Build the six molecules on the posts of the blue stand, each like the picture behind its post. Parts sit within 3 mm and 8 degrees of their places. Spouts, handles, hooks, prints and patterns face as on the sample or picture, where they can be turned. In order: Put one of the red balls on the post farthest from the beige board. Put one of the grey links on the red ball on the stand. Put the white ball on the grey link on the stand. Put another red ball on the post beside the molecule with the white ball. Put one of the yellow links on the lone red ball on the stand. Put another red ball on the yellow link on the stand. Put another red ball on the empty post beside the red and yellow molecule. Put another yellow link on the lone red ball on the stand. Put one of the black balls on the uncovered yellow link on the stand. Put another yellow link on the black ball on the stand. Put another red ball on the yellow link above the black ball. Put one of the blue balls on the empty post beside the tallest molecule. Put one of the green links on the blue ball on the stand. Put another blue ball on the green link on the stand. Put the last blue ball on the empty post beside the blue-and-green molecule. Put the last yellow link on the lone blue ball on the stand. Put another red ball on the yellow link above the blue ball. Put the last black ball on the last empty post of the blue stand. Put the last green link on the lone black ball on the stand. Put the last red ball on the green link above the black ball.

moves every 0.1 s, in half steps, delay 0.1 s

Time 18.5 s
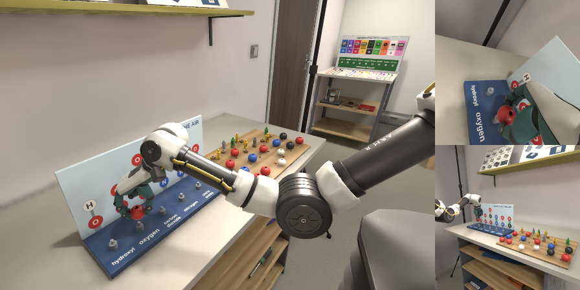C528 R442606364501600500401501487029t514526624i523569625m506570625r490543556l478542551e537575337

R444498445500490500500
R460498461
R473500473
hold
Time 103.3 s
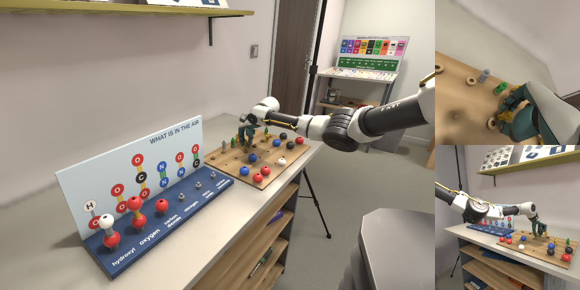C528 R527619485500600500448500585016t515530624i524560626m507560625r490540566l478539560e583563396

Rt502520493i498490496m499492496
Rr500500497l501500497
R502488496i499489496m500491496r500500497l501500497
R502476496
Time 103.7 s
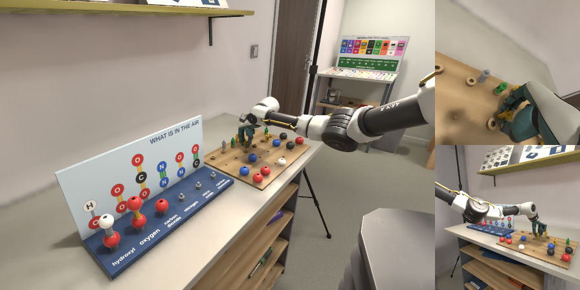C528 R527619485500600500448500585011t516533623i523559625m506559624r491540563l479539557e583563396

R498466491r499500497l500500498
R492464481r499500497l500500498
R479468462500498500500
R465474441500494500500r500501498l500501498
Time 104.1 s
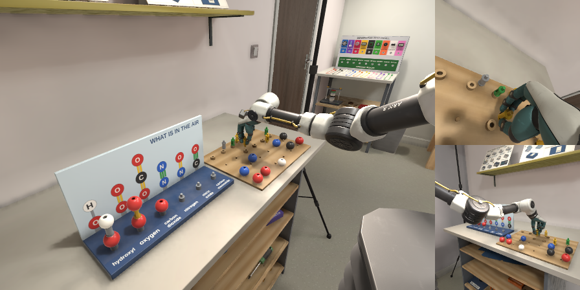C528 R526614483500600500448500585011t516533623i525558625m506559624r490540559l479539554e586563396

R450478420500490500500
R442482405500484500500
R437482399498480501500r500501499l500501499
R436484397498476501500
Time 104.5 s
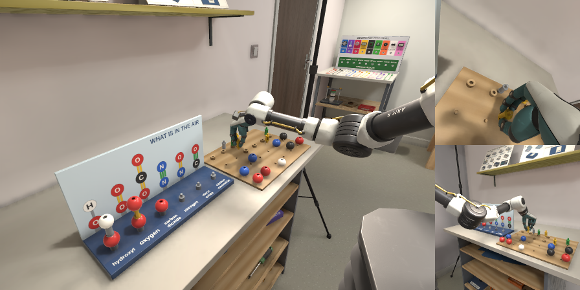C528 R516610468500600501441499581011t516533623i525558625m506559624r490540558l479540552e590567394

R433482397498474501500
R432484395499472498500r500501499l500501499
R432484398499470498500
R430484399500468500500
